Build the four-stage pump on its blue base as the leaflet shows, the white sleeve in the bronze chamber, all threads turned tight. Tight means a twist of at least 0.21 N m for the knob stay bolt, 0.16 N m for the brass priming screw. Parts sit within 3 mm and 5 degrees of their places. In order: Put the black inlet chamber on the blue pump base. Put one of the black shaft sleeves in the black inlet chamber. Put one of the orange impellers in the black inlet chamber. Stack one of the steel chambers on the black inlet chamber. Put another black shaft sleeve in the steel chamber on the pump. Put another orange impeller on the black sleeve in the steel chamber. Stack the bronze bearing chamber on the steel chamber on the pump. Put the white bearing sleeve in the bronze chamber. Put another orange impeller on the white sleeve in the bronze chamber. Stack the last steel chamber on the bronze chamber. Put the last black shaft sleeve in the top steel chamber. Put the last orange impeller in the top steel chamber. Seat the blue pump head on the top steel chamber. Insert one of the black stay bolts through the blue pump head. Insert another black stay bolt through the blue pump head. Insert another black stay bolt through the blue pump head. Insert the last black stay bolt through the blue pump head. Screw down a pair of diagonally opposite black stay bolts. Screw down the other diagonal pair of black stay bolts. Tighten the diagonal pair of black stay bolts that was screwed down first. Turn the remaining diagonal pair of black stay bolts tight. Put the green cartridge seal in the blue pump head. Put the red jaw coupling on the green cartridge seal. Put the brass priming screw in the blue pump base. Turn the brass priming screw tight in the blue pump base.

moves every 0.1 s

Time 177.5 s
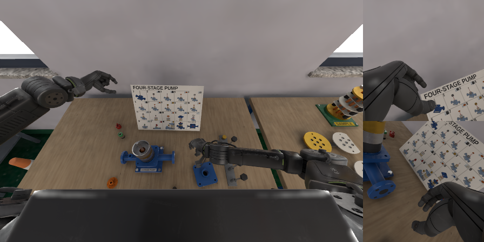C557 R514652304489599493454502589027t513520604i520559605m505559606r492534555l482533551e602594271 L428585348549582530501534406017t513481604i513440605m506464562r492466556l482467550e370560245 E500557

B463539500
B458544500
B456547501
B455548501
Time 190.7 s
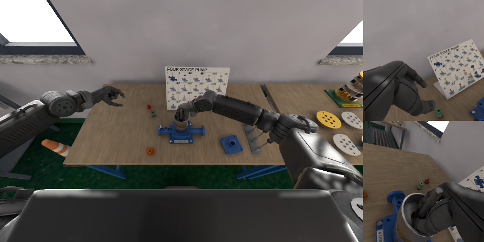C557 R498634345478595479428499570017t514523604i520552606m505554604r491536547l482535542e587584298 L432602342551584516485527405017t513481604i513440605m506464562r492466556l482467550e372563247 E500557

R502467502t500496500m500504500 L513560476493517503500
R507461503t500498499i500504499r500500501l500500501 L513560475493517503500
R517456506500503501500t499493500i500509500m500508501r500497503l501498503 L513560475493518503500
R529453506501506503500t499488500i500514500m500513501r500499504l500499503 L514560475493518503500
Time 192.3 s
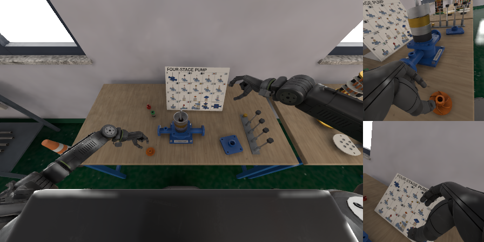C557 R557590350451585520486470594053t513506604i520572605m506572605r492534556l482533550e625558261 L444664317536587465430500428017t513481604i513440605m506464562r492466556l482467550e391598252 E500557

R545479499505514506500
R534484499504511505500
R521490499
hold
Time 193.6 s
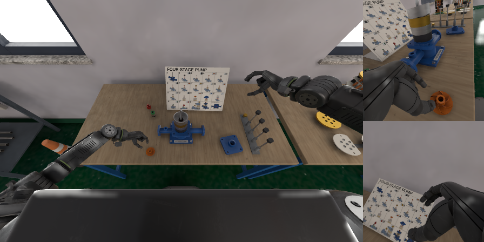C557 R569585351450581529499466594053t513506604i520572605m506572605r492534556l482533550e628551251 L444664317536587465430500428017t513481604i513440605m506464562r492466556l482467550e391598253 E500557

R499499499
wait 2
L503508497
L506516495
L510523492
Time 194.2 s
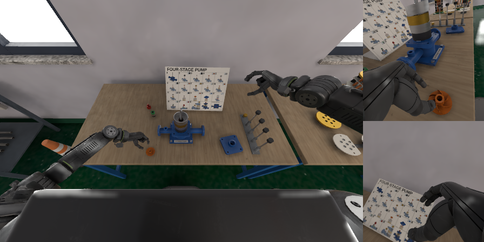C557 R568584351450581529499466594053t513506604i520572605m506572605r492534556l482533550e628551251 L445667317536587465430500428017t513481604i513440605m506464562r492466556l482467550e392599253 E500557

L511525491
L510523491
L508520491
L506515493
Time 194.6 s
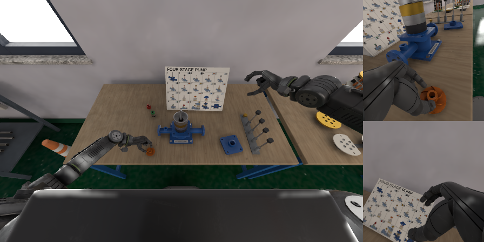C557 R568584351450581529499466594053t513506604i520572605m506572605r492534556l482533550e628551251 L449675314536587465430500428017t513481604i513440605m506464562r492466556l482467550e396603252 E500557

L505512494
L503507496
hold
hold
Lt500498500i500503500
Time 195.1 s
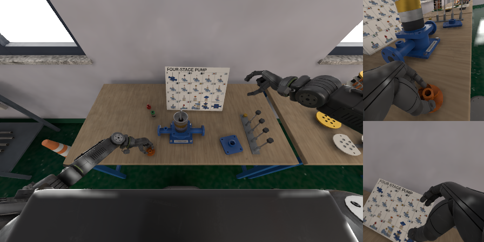C557 R568584351450581529499466594053t513506604i520572605m506572605r492534556l482533550e628551251 L450677313536587465430500428017t513481604i513440605m506464562r492466556l482467550e397605252 E500557

Lt500495500i500505500
Li500505500
Lt500496500i500505500
Lt500496500i500501500
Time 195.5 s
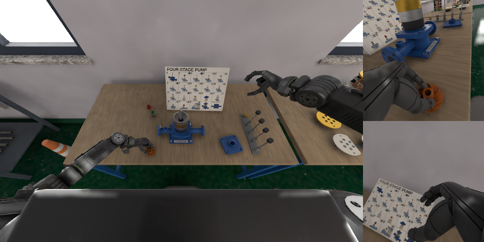C557 R568584351450581529499466594053t513506604i520572605m506572605r492534556l482533550e628551251 L450677313536587465430500428010t513477604i513444606m506464562r492466556l482467550e397605252 E500557

Lt499496500
Lt499500500i500503500
Lt500496499i501508498m500500499r500500499
Lt500492497i502513496m500500497r500500497l501500498
Lt501489497i502513496
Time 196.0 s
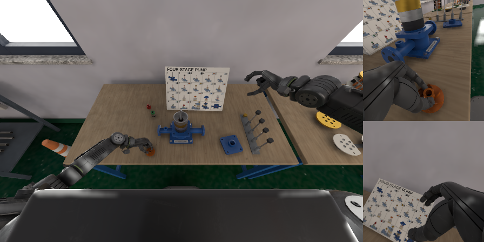C557 R568584351450581529499466594053t513506604i520572605m506572605r492534556l482533550e628551251 L450677313536587465430500428008t513476604i513447605m506463561r492466554l482467549e397605252 E500557

Lt500492498i501508498m500500497
Lt500495499i500504499m500500497r500500498l500500498
Lr500500498l500500498
Lm500500498
Li501505499r500499498l500499498
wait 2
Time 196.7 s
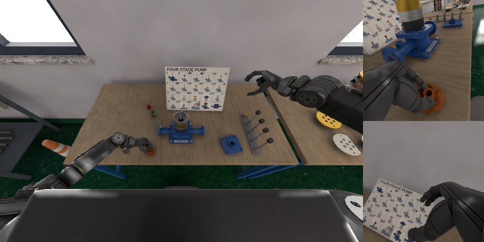C557 R568584351450581529499466594053t513506604i520572605m506572605r492534556l482533550e628551251 L450677313536587465430500428008t513475604i513447605m506463557r492466550l482466545e397605252 E500557

L500488499
L501476500
L504463504500498500500
L510456509500495500500t500494498i500507498e484482504
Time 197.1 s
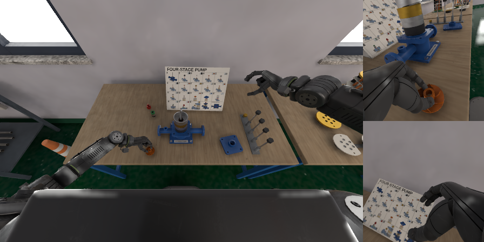C557 R568584351450581529499466594053t513506604i520572605m506572605r492534556l482533550e628551251 L450671314536587466431500428008t513475604i513447606m506463557r492466550l482466545e394602251 E500557

L518452516499492500500t501493498i501508498m500499499r499499499
L525450522499490500500t501491497i501509497m500500498l500500499
L530449526500488499500t501490497i502510497m500500498r500499498
L532448527500487499500t501489497i502511496m500500498r500499498l500499498
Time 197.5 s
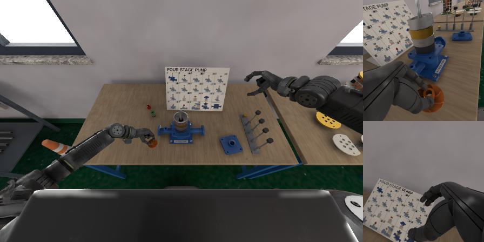C557 R568585351450581529499466594053t513506604i520572605m506572605r492534556l482533550e628551251 L457656321539587469438499421007t513475604i513448605m506463555r491465549l482466544e391597254 E500557

L532448527500486499500
L532448527500486499500t501489497m500499498
L531448528500486499500
L532448528501487500500
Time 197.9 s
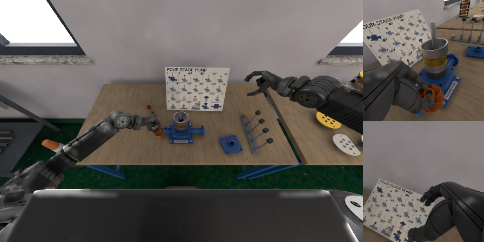C557 R568585351450581529499466594053t513506604i520572605m506572605r492534556l482533550e628551251 L468638330543587475451499413008t513475604i514448605m506462553r492464547l482465543e393597261 E500557

L532449528501487500500
L532449528501487500500
L530451526500487499500
L528454524500488499500
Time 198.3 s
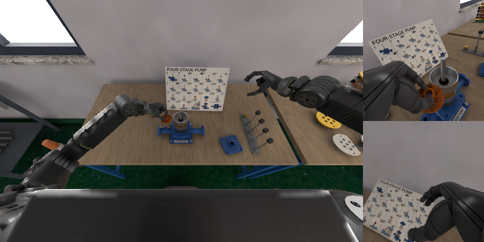C557 R568585351450581529499466594053t513506604i520572605m506572605r492534556l482533550e628551251 L479622340546587482465500406008t513475604i514448605m506462553r492464547l482465543e400598272 E500557

L523461520500490499500
L518469515501492500500
L510481509t501490498i501509498
L505490503t501494499i500505499
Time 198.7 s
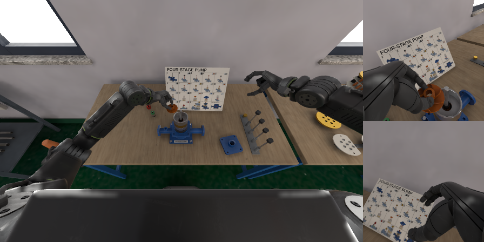C557 R568585351450581529499466594053t513506604i520572605m506572605r492534556l482533550e628551251 L486611346548587487474500403008t513475604i513448605m506462553r492464547l482465543e406598280 E500557

L501497500500499500500t501495499i500504499m500501502r500500501l500501501
R498499498
Lm500501503r500501502l500501502
hold
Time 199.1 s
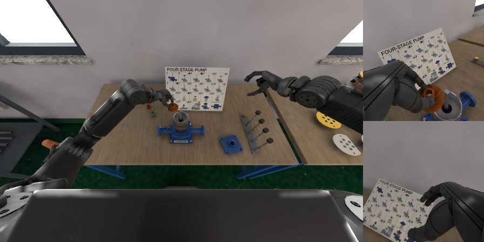C557 R568585351450581529499466594053t513506604i520572605m506572605r492534556l482533550e628551251 L486610347548587487475500403008t514475604i513447605m506463554r492464548l482466544e407598281 E500557

L505500498
L516501496
L524502494500500499500
L526503493
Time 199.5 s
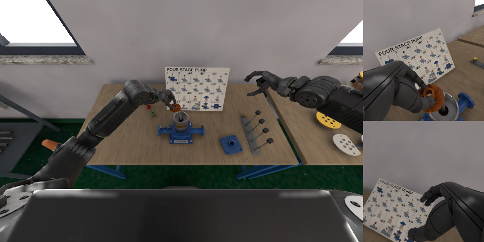C557 R568585351450581529499466594053t513506604i520572605m506572605r492534556l482533550e628551251 L490611346548587487475500403008t514475604i513447605m506463556r492465549l482466545e410599282 E500557

L521505494
L512507496
L504508497
L500508498
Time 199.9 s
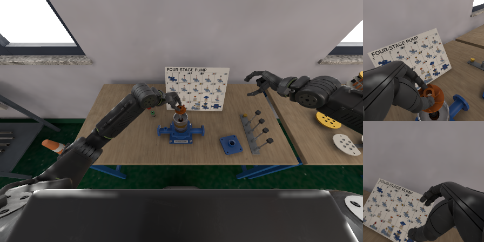C557 R568585351450581529499466594053t513506604i520572605m506572605r492534556l482533550e628551251 L496613345549586487475500403008t514475604i513447605m506463556r492465549l482466545e413601282 E500557

L499507499
L499504499
hold
hold
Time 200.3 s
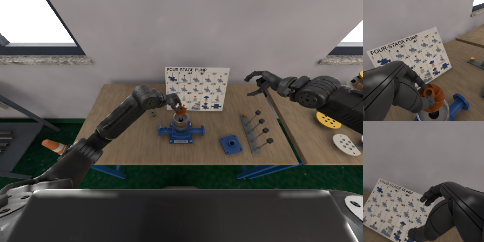C557 R568585351450581529499466594053t513506604i520572605m506572605r492534556l482533550e628551251 L496615345549586487475500403007t514475604i513447605m506463556r492465549l482466545e414602281 E500557

hold
hold
hold
Lt499496499
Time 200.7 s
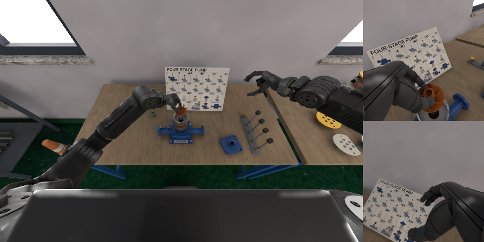C557 R568585351450581529499466594053t513506604i520572605m506572605r492534556l482533550e628551251 L496615345549586487475500403007t514475604i513447605m506463556r492465549l482466545e413602281 E500557

L498499498
hold
hold
hold
